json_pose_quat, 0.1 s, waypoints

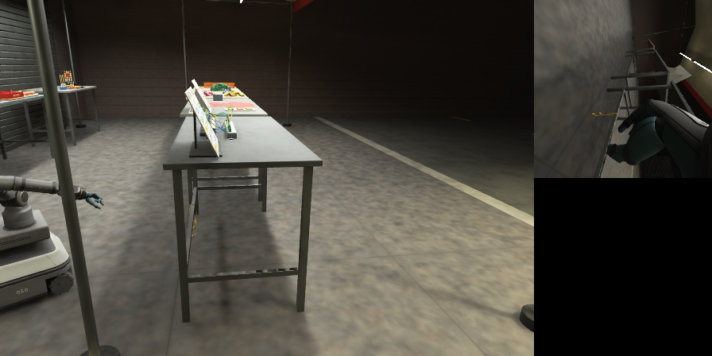R 419 -199 460, 53 -31 -79, 66 74 15, 14, tips 12 21 104, 12 57 105, 6 36 62. Base. Camera -30 -2126 1203, 62 72 -31, 76 -65 2
{"arm": {"position": [0.419, -0.199, 0.460], "rotation": [0.321, 0.361, 0.875, -0.045], "gripper": 0.014, "thumb": [0.012, 0.021, 0.104], "index": [0.012, 0.057, 0.105], "middle": [0.006, 0.036, 0.062]}, "base": [0.000, 0.000, 0.000]}

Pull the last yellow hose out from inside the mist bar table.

{"arm": {"position": [0.420, -0.199, 0.459], "rotation": [0.321, 0.359, 0.875, -0.048], "thumb": [0.013, 0.020, 0.105], "middle": [0.006, 0.037, 0.062]}, "base": [0.062, 0.028, -0.030]}
